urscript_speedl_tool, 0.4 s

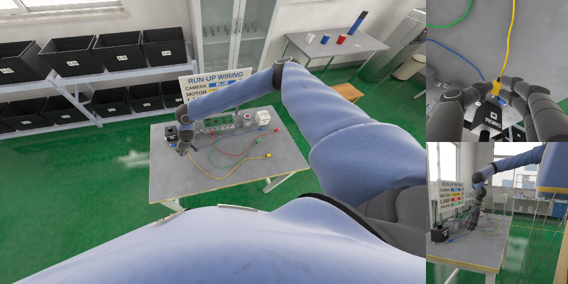R -176 800 450, -18 96 21, -67 4 -74, 12, tips 0 -20 176, 15 15 178, -15 14 178. Camera 883, 0 85 53, 100 0 0

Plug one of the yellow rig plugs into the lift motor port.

speedl(in_tool([-0.023, -0.138, 0.026, 0.01, 0.56, 0.70]), a=5)
rq_move(255)
set_thumb([0.000, 0.005, -0.002])
set_index([0.000, 0.000, 0.000])
set_middle([0.000, -0.002, -0.003])
